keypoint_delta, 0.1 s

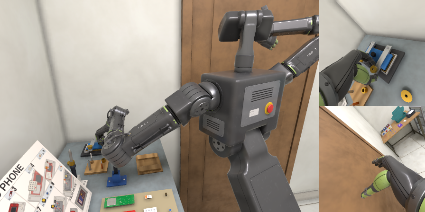R 548 -8 1073, 7 14 99, 97 20 -10, 96, tips 15 -12 123, 21 106 124, 4 106 125, -13 107 122, -28 104 102. L -301 517 915, 0 100 -1, 93 0 -37, 32, tips 15 -24 124, 24 -70 125, 6 -70 126, -10 -41 65, -22 -40 58. Base. Camera 578, -1 32 95, 100 2 0

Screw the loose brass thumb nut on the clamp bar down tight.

R500500500500500501500500501 L499500501500500523503500476t501495500i499502500m500503499r500501500l501501501 B500500500
